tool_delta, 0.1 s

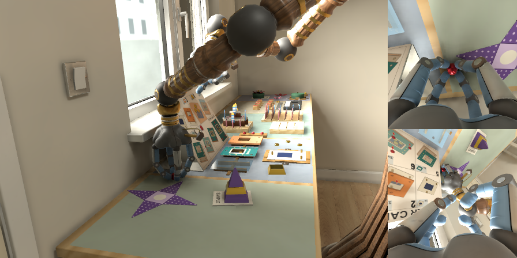R 8 151 1173, -32 79 -53, -41 -62 -68, 14, tips 0 0 178, 34 0 132, 0 34 132, -34 0 132. L -95 424 1057, 1 100 0, 29 0 -96, 25, tips 0 22 178, 23 0 179, 0 -23 178, -22 0 178. Base. Camera 444, -2 25 97, 100 7 0

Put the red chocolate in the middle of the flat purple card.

R500500500500500500501t500500500i500500500m500501500r500500500 L499501496500500500485t500496499i494500498m500506498r505500498 B500500500
